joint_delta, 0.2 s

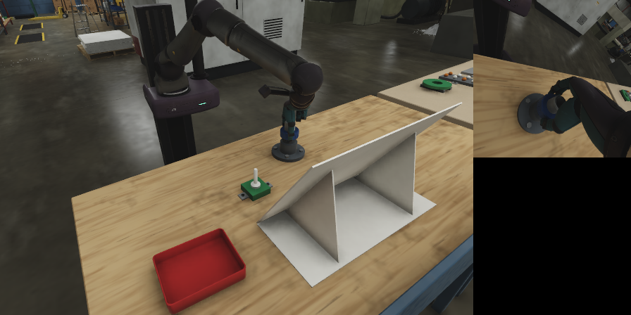R joints -16 57 8 52 20 96 -134, 542 250 942, 0 0 -100, -89 45 0, 52, tips 16 13 124, 25 79 126, 7 79 125, -10 43 56, -22 42 51. Torso joints 661. Base. Camera 1183 -214 1374, -76 33 -56, 42 91 -4

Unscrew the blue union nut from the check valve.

R500503500494499504499485t500503500i500499500m500498500r500499500l501500500 B500500500
